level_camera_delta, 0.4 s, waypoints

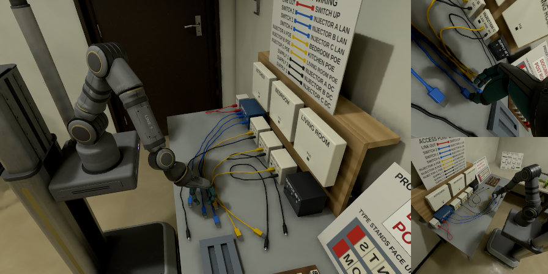R -54 657 565, 2 99 -14, 99 0 12, 23, tips 13 22 105, 20 57 106, 6 57 106. Base. Camera 1455, -4 58 82, 100 7 0

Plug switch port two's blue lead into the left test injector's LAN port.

R500535500500498500499t500500500i500500500m500500500 B500500500
